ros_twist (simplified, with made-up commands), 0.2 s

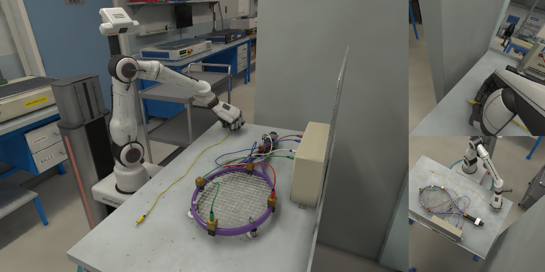R 358 500 -3, -4 31 -95, 99 11 0, 0, tips 25 52 153, 27 78 156, 9 62 97, -14 57 86, -30 57 78. Base. Camera 870 -755 619, -43 79 -44, 89 46 -5

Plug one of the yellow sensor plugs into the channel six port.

twist: {linear: {x: 0.000, y: 0.000, z: 0.000}, angular: {x: 0.00, y: 0.00, z: 0.00}}
gripper: {position: 0.000}
thumb: {thumb_x: 0.000, thumb_y: 0.000, thumb_z: 0.000}
index: {index_x: 0.000, index_y: 0.000, index_z: 0.000}
middle: {middle_x: 0.000, middle_y: 0.000, middle_z: -0.014}
ring: {ring_x: 0.000, ring_y: 0.002, ring_z: -0.013}
little: {little_x: -0.005, little_y: 0.004, little_z: -0.010}
cmd_vel: {linear: {x: 0.000, y: 0.000}, angular: {z: 0.00}}
